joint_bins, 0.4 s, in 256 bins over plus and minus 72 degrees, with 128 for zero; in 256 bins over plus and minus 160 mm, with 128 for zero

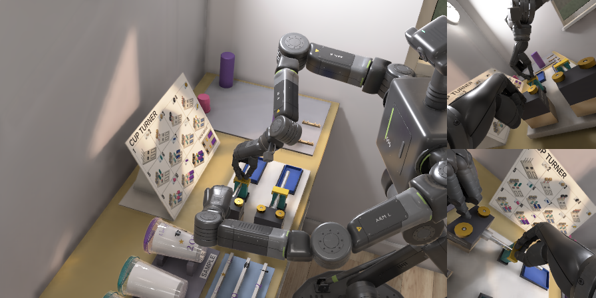R joints 98 27 -110 111 54 -86 114, 475 -98 917, 0 0 -100, 92 -40 1, 0, tips 15 37 125, 24 54 126, 6 51 126, -10 40 66, -21 39 59. L joints 68 18 -64 43 133 -83 -91, 536 35 917, -16 -53 -84, 18 82 -55, 0, tips 21 -44 80, 17 -50 125, 6 -43 75, -10 -40 67, -22 -39 60. Torso joints 299. Base. Camera 669 1136 2029, -8 -77 -63, -100 6 6

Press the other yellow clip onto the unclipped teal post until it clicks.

126 128 127 127 126 129 129 2 130 145 120 126 119 124 127 120 123 128 128 126 128 129 127 128 128 128 128 128 128 128 0 128 128 128 128 128 128 128 128 128 128 128 128 128 128 128 128 128 128 128
